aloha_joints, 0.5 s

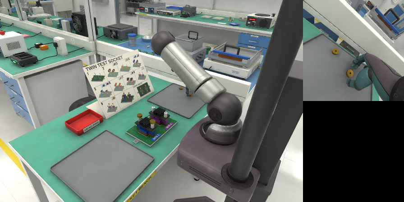R joints 11 63 -51 93 48 17 16, 413 -453 32, 0 0 -100, 0 -100 0, 41, tips 15 19 125, 24 75 125, 6 75 125, -10 41 66, -21 39 59. Torso joints 675. Base. Camera -96 616 680, 52 -67 -53, -79 -62 1
[0.186, 1.108, -0.888, 1.630, 0.834, 0.302, 0.271, 0.42, 0.015, 0.019, 0.125, 0.024, 0.075, 0.125, 0.006, 0.075, 0.125, -0.010, 0.041, 0.066, -0.021, 0.039, 0.059, 0.675, 0.000, 0.000, 0.000]

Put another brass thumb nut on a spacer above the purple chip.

[0.202, 1.129, -0.859, 1.625, 0.844, 0.272, 0.269, 0.43, 0.016, 0.019, 0.125, 0.024, 0.074, 0.125, 0.006, 0.075, 0.125, -0.010, 0.041, 0.066, -0.021, 0.039, 0.058, 0.675, 0.000, 0.000, 0.000]
